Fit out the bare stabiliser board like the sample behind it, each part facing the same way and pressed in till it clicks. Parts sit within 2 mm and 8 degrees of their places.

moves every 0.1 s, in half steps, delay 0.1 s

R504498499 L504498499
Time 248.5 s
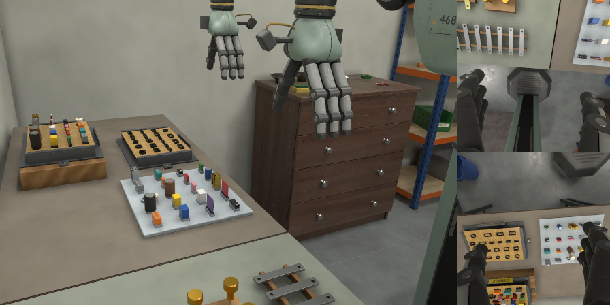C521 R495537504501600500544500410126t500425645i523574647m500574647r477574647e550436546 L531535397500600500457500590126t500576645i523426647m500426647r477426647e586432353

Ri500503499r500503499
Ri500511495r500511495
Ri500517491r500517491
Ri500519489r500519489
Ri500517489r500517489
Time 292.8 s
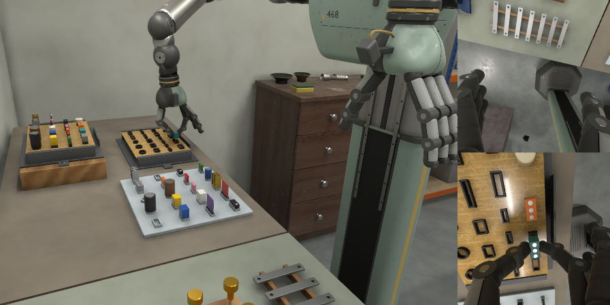C521 R459590528507600505589492544007t500488644i523578645m500512646r477578645e479483585 L556535373500600500445501584126t500576645i523426647m500426647r477426647e625445355

hold
hold
hold
R502498498
hold
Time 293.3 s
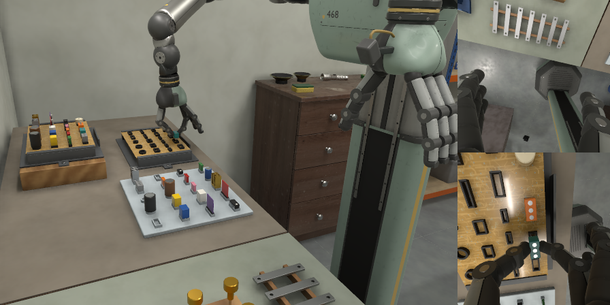C521 R459590528507600505589492544007t500488644i523578645m500512646r477578645e479483585 L556535373500600500445501584126t500576645i523426647m500426647r477426647e625445355

hold
hold
R504502501
R504506499
R502510500
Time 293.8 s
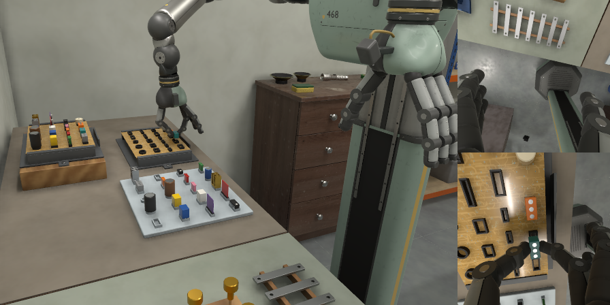C521 R459590527507600505589492544007t500488644i523578645m500512646r477578645e479483584 L556535373500600500445501584126t500576645i523426647m500426647r477426647e625445355

R500512500
R502508502
hold
hold
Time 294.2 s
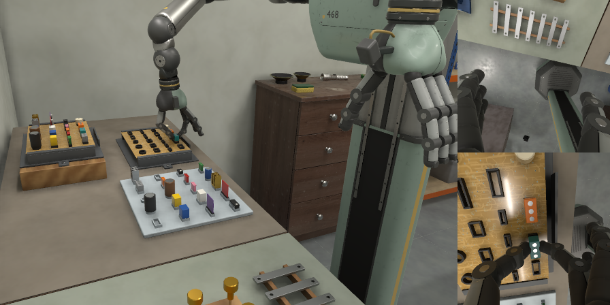C521 R459592527507600505589492544007t500488643i523578645m500512646r477578645e479483584 L556535373500600500445501584126t500576645i523426647m500426647r477426647e625445355

R500514498501498496500
R500530498505498489500
R500538500
R502540500
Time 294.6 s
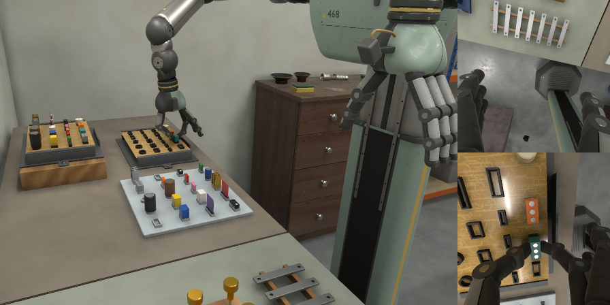C521 R459594527511599507589487545006t500490642i523578645m500514646r477578645e476484580 L557535373500600500445500584126t500576645i523426647m500426647r477426647e625445355

R506518501
R508494503t500525485m500449462e500492502
R508492503
hold
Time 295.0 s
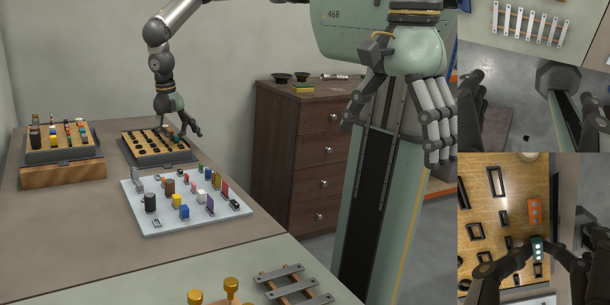C521 R459594527512599507588486545006t500491641i523578645m500515647r477578645e476483580 L556535373500600500445501584126t500576645i523426647m500426647r477426647e625445355

R506494501
hold
Rt500522488m500459474
Rt500508497m500484494
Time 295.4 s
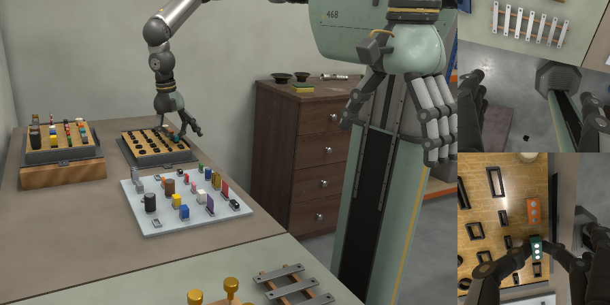C521 R459593527511599507588487545008t500490642i523578645m500515648r477578645e476483580 L556535373500600500445501584126t500576645i523426647m500426647r477426647e625445355

R506498499t500500499m500501500
Rt500499500
hold
Rt500500499m500500499
R504496499t500498499m500503499
R504488499t500493500i500508496m500507499r500508496
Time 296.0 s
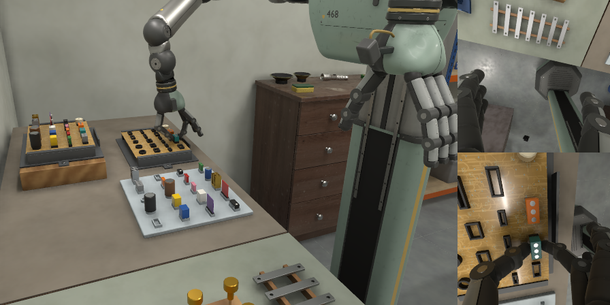C521 R459593527512599507588487545013t500487642i523578645m500517647r477578645e476483580 L556535373500600500445501584126t500576645i523426647m500426647r477426647e625445355

R502476498t500489502i500514492m500506500r500514492
R500464486t500489503i500517490m500503500r500517490
R498458468t500494502i500513491r500513491
R494462442i500511492r500511492
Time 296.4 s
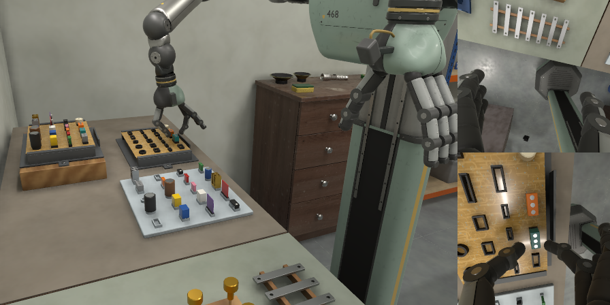C521 R459587524511599507588487545028t500477644i523593636m500522647r477594636e476481580 L556535374500600499445501584126t500576645i523426647m500426647r477426647e625445355

R489470419498500502500t500500501i500508493r500508493
R485478403i500506495r500506495
R486486397498500502500i500504497r500504497
R486492395e459494404
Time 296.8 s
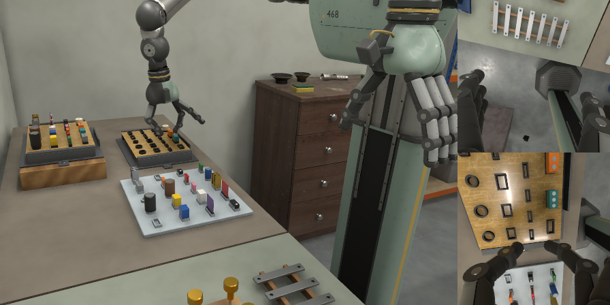C521 R456582504510599506589488545028t500477645i523602629m500522647r477602629e468480565 L556535373500600500445501584126t500576645i523426647m500426647r477426647e625445355

R486496395498500502500e467496401
R487500399499500504500e475498402
R487504399499500504500e481508402
R485508399e487512399
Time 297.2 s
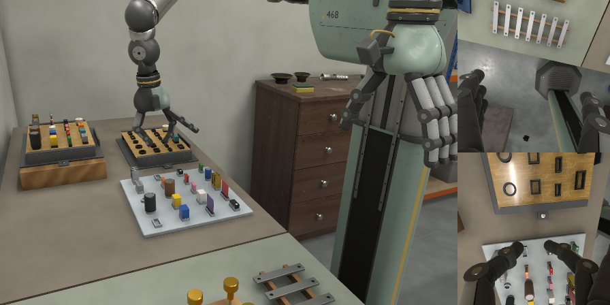C521 R454582481509600505589490545028t500477645i523603629m500522647r477603629e462480544 L556535373500600499445501584126t500576645i523426647m500426647r477426647e625445355

R485512399498500502500e493512398 Le496500501
R485516401499500504500
R486520407497500504500
R490530427
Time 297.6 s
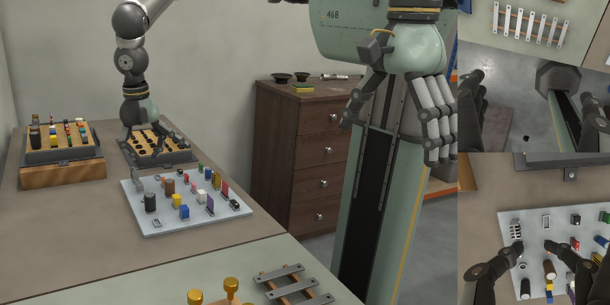C521 R451587460507600504589492545028t500477645i523603629m500522647r477603629e462483522 L556535373500600500445500584126t500576645i523426647m500426647r477426647e625445355

R493530450498500502500
R497528474
R499524494
R500514502
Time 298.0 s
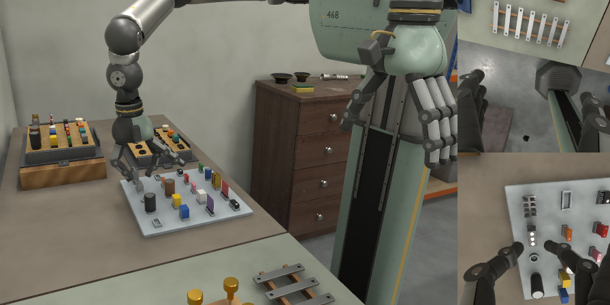C521 R450593452507600504589492545028t500477645i523603629m500522647r477603629e464487514 L556535373500600500445500584126t500576645i523426647m500426647r477426647e625445355

R501504504
hold
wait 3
R501498504
hold
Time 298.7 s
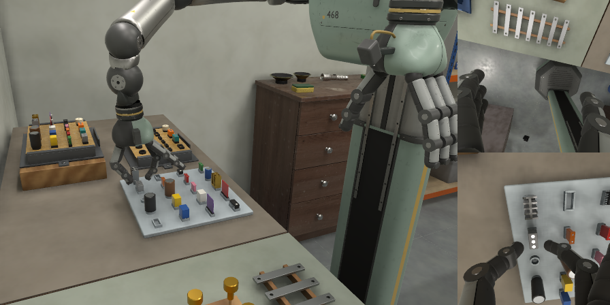C521 R450594452507600503589493545028t500477645i523603629m500522647r477603629e464487514 L556535373500600500445500584126t500576645i523426647m500426647r477426647e625445355

hold
hold
R501508504t500504500m500497500
R501518506t500505500m500495500
R501520506t500505500m500495500
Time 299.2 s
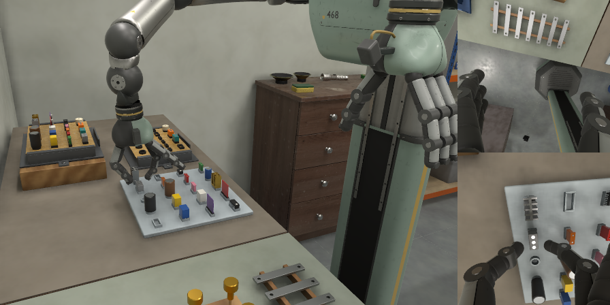C521 R450595453507600503589492545025t500478645i523603629m500521647r477603629e464489514 L556535373500600500445500584126t500576645i523426647m500426647r477426647e625445355

R500514502t500505500m500495500
R502508502t500505500m500495500
Rt500505500m500495500
Rt500505500m500495500
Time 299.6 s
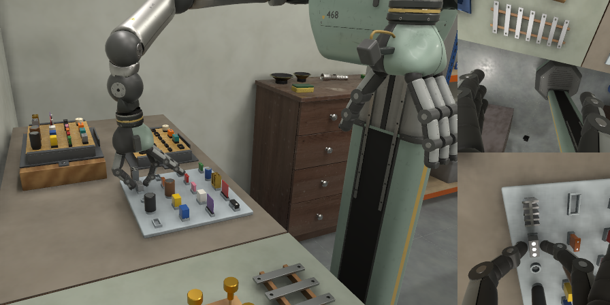C521 R450598453507600503589492545014t500484645i523603629m500515647r477603629e464490514 L556535373500600500445500584126t500576645i523426647m500426647r477426647e625445355

R500500502t500501500m500499500
Rt500508496i500498501m500487494r500498501
Rt500516492i500496504m500475486r500496504
R502498502t500524487i500494505m500464477r500494505
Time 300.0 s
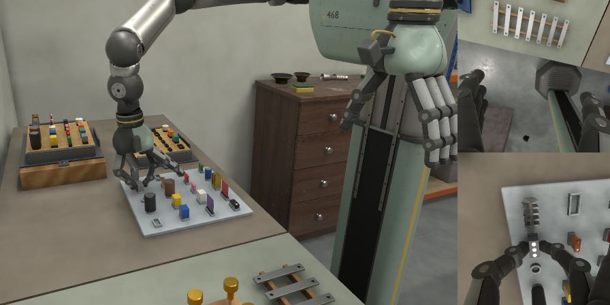C521 R450598453507600503589492545009t500486644i523601631m500513646r477601631e464490514 L556535373500600500445500584126t500576645i523426647m500426647r477426647e625445355

R502488502t500531480i500494505m500455466r500494505
R503474504t500532480i500494505m500454465r500494505
R504458512i500494505r500494505
R507446523i500493505m500454464r500493505
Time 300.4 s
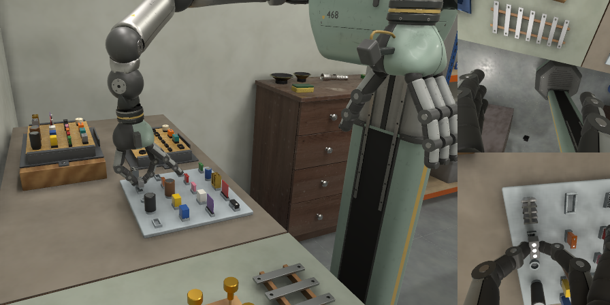C521 R450594454506600503589493545007t500488644i523594636m500512645r477594636e464487516 L556535373500600500445500584126t500576645i523426647m500426647r477426647e625445355

R516442548
R522446576e488460578
R527460595i500497502r500497502e495454587 Le494500499
R530472603i500497502r500497502e502464595
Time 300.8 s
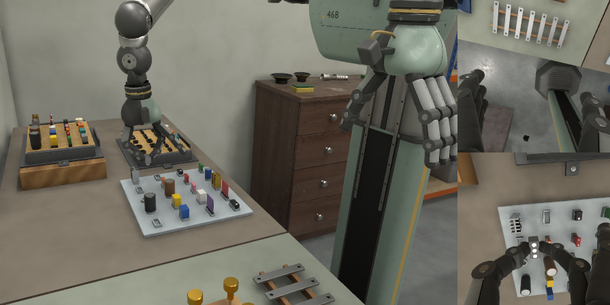C521 R454583468506600503589494545007t500488644i523589640m500512645r477589640e462479532 L556535373500600500445500584126t500576645i523426647m500426647r477426647e625445355

R532484609502502498500e507480600
R532492609
R532500609
R530508609
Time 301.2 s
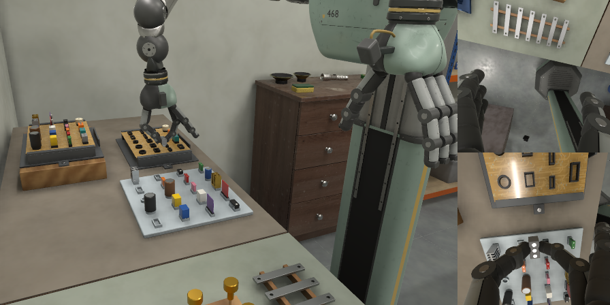C521 R459580491506600504589493544007t500488644i523586642m500512645r477586642e465476555 L556535373500600500445500584126t500576645i523426647m500426647r477426647e625445355

R530514605
R526520593
R522526578
R515530554
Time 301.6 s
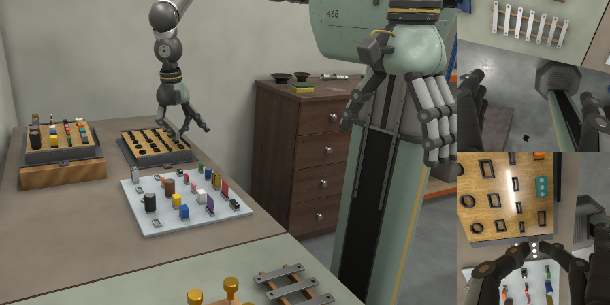C521 R464585512506600504589493544007t500488644i523586642m500512645r477586642e472479574 L556535374500600500445500584126t500576645i523426647m500426647r477426647e625445355

R510530531
R504524512
R500512502
R502502500
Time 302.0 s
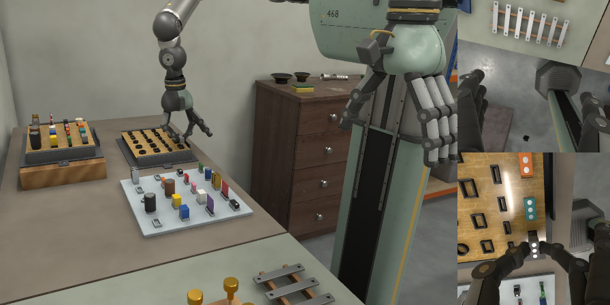C521 R465590516506600504589493544007t500488644i523586642m500512645r477586642e473481576 L556535373500600500445500584126t500576645i523426647m500426647r477426647e625445355

hold
R502498500
hold
hold
R502498498
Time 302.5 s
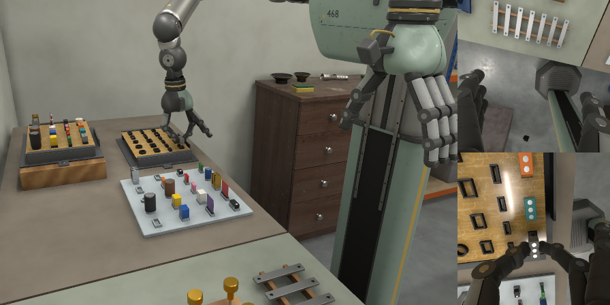C521 R465590516506600504589493544007t500488644i523586642m500512645r477586642e473481576 L556535373500600500445501584126t500576645i523426647m500426647r477426647e625445355

R502498498
hold
hold
R502502502
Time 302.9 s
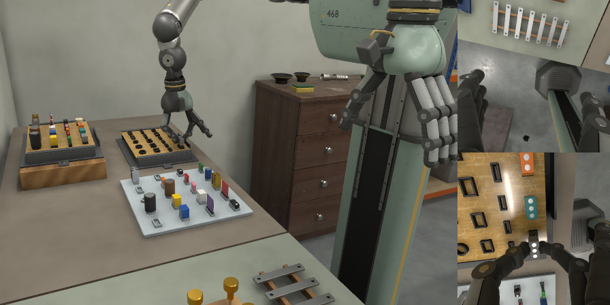C521 R465590515506600504589493544007t500488644i523586642m500512645r477586642e473481576 L556535373500600500445500584126t500576645i523426647m500426647r477426647e625445355

R502504502
R502510502
R502512502
R502508502
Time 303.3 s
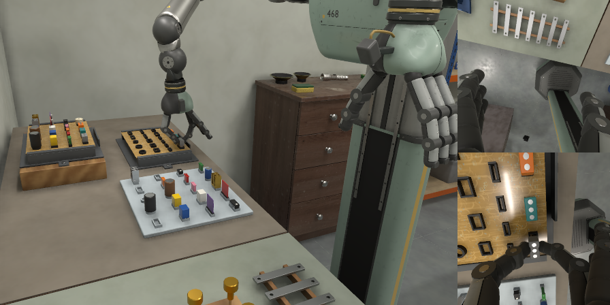C521 R465592516506600504589493544007t500488643i523586642m500512645r477586642e473482575 L556535373500600500445500584126t500576645i523426647m500426647r477426647e625445355

hold
hold
R502514500
R502530500
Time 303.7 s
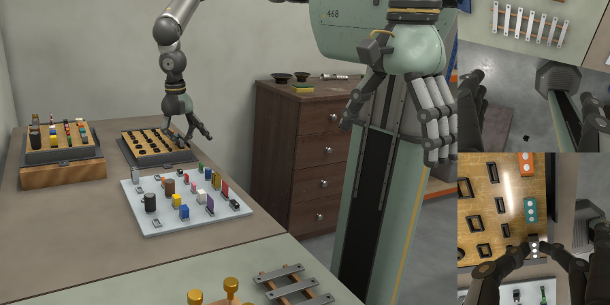C521 R465593516506600504589493544007t500488643i523586642m500512645r477586642e473482575 L556535373500600500445500584126t500576645i523426647m500426647r477426647e625445355

R502538500
R502540502
R504520501
R506494503
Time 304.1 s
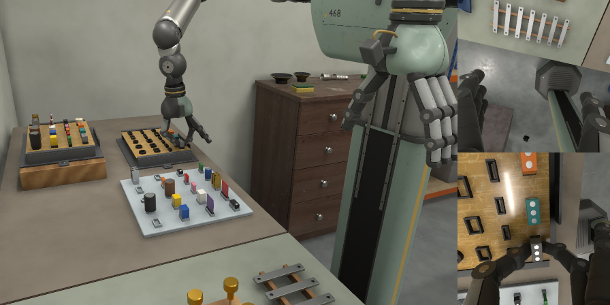C521 R465594515506600504589493544006t500490641i523586642m500514645r477586642e473483574 L557535373500600500445500584126t500576645i523426647m500426647r477426647e624445355

R506492501
R506494501
hold
hold
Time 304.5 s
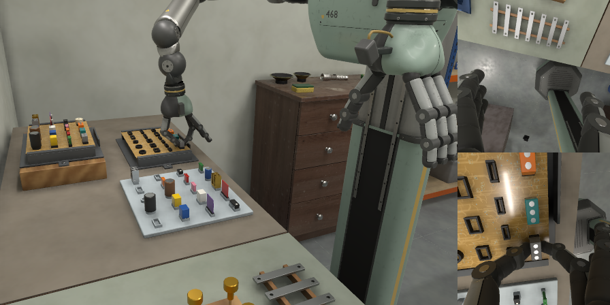C521 R465594516506600504589493544007t500489642i523586642m500513646r477586642e473483575 L556535373500600500445501584126t500576645i523426647m500426647r477426647e625445355

R504496499t500523487m500462476
R504498499t500509496m500485494
Rt500500499m500501500
Rt500499500
hold
R504494501t500500499m500500499
R502486502t500498500m500502500
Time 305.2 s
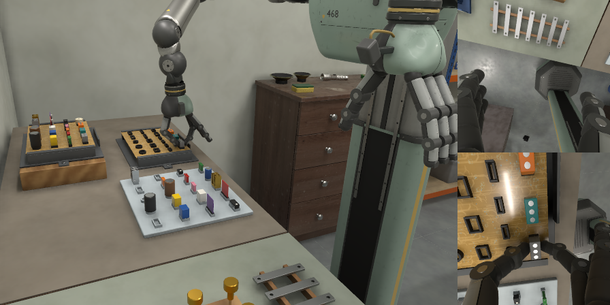C521 R465593515506600504589493544012t500486643i523586642m500516646r477586642e473483575 L556535373500600500445501584126t500576645i523426647m500426647r477426647e625445355

R502478498t500497500m500504500
R504468485t500497499
R506462469t500498500i500501499m500502500r500501499
R509468442t500497501i500508494m500501500r500508494
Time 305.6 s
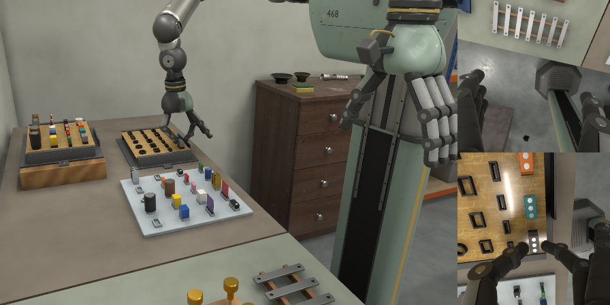C521 R466588514506600504589493544018t500484643i523586642m500519646r477586642e472481574 L556535373500600500445501584126t500576645i523426647m500426647r477426647e625445355

R510482424t500496502i500509494m500501500r500509494
R510494408t500496502i500511492r500511492e460494410
R512506406t500496501i500510492m500501500r500510492
R512514406i500505495r500505495
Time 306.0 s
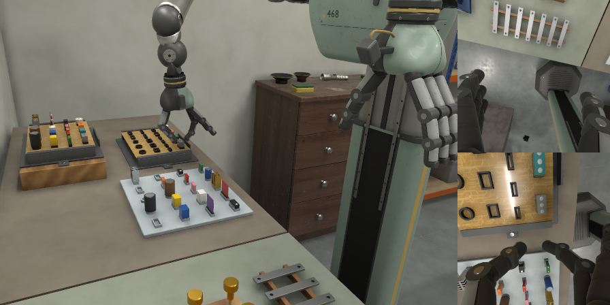C521 R468585496506600504589493544022t500480644i523596635m500520646r477596635e465480557 L556535373500600500445501584126t500576645i523426647m500426647r477426647e625445355

R513522414i500507494
R509530432i500507494r500503498
R506532453m500501500
R505530475i500502498r500504497
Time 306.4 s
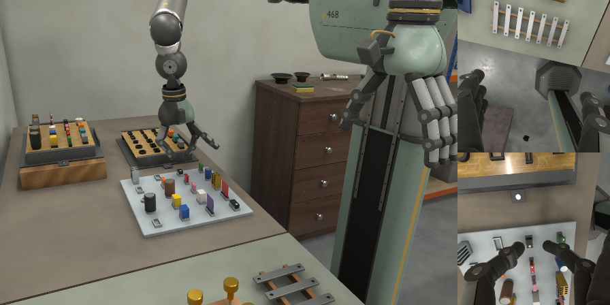C521 R471591479507600504589492544025t500478645i523602630m500520646r477597634e462484541 L556535373500600500445500584126t500576645i523426647m500426647r477426647e625445355

R501524496r500505496
R501514504
hold
hold
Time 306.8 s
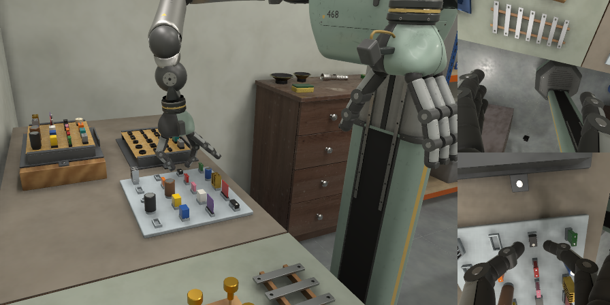C521 R471595477507600504589492544025t500478645i523602630m500521646r477602630e462486539 L556535373500600500445500584126t500576645i523426647m500426647r477426647e625445355

hold
hold
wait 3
R501506504t500503500m500497500
R501512504t500504500m500496500
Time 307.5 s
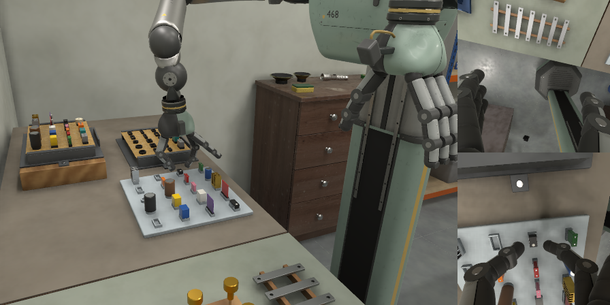C521 R471596477506600504589493544025t500478645i523602629m500521646r477603629e462487540 L556535373500600500445500584126t500576645i523426647m500426647r477426647e625445355

R501514504
R500512502t500504500m500496500
Rt500504500m500496500
R502502502t500504500m500496500
